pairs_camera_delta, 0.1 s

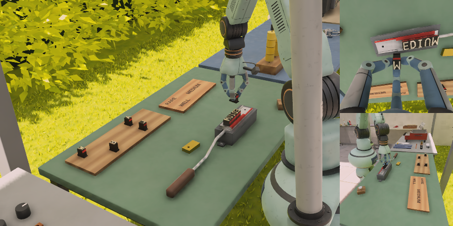R 229 -66 1393, 8 87 49, -96 20 -19, 15, tips 0 -15 146, 16 9 146, -12 7 145. Base. Camera 745, -5 -88 -48

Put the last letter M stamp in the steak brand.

position x=+29 y=+13 z=+17 rotation rx=-3.8 ry=-5.9 rz=-5.3 grip=-14 thumb thumb_x=+0 thumb_y=+12 thumb_z=-6 index index_x=-13 index_y=-11 index_z=-8 middle middle_x=+11 middle_y=-6 middle_z=-6 | base forward=+0 left=+0 turn_left=+0.0
